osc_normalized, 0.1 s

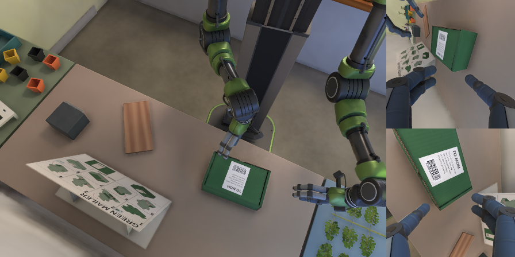R 435 -53 1037, 47 -10 -88, 82 -33 47, 73, tips 0 -45 146, 12 45 147, -12 45 147. L 525 215 1029, 5 -81 -58, -4 58 -82, 50, tips 0 34 145, 12 -33 147, -12 -33 146. Base. Camera 820 -75 1936, -42 -13 -90, -30 95 1

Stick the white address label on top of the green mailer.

[-0.085, -0.071, 0.038, -0.044, -0.036, 0.055, -0.15, 0.000, 0.000, 0.000, 0.000, 0.000, 0.000, 0.000, 0.000, 0.000, 0.000, 0.000, 0.000, 0.000, 0.000, 0.000, 0.21, 0.000, 0.000, 0.000, 0.000, 0.000, 0.000, 0.000, 0.000, 0.000, 0.000, 0.000, 0.000]
